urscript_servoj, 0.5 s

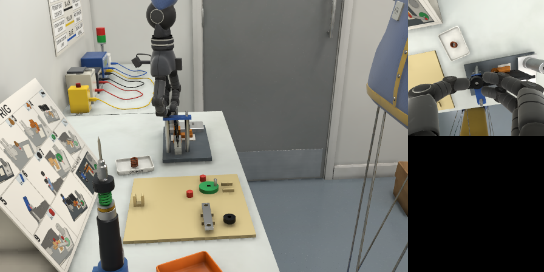R joints 114 28 -125 109 -62 13 -92, 728 -130 137, 0 1 -100, -18 -98 -1, 22, tips 0 -23 158, 15 22 160, -15 21 160. Torso joints 688. Camera 622 989 520, 0 -93 -38, -100 0 -1
servoj([1.9938, 0.4950, -2.1752, 1.9073, -1.0770, 0.2249, -1.6032])
rq_move(218)
set_thumb([0.000, -0.023, 0.158])
set_index([0.015, 0.022, 0.160])
set_middle([-0.015, 0.021, 0.160])
set_torso([0.688])

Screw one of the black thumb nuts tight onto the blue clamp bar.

servoj([2.0547, 0.4600, -2.2715, 1.9219, -0.9798, 0.2517, -2.5409])
rq_move(233)
set_thumb([0.000, -0.018, 0.158])
set_index([0.015, 0.017, 0.160])
set_middle([-0.015, 0.016, 0.160])
set_torso([0.689])
